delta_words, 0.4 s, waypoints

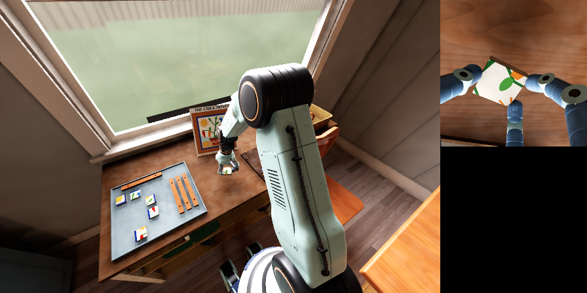R 23 654 456, -3 100 -2, -100 -3 0, 44, tips 0 -46 146, 19 12 148, -18 13 148. Base. Camera 717, 0 72 69, 100 0 0

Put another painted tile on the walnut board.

R right 132 down 4 away 72 ccw 21 tipleft 1 close 15t500503499i499498499m500497499 B500500500
